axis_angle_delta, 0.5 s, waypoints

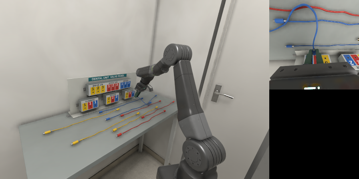R 697 126 917, 32 27 -91, -63 78 1, 11. Base. Camera -254 387 1298, 92 -23 -31, -22 -97 8

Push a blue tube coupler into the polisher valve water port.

position: 3.3 -0.3 -0.6; rotation: -0.06 0.02 -1.00 6.6; gripper: 0.0
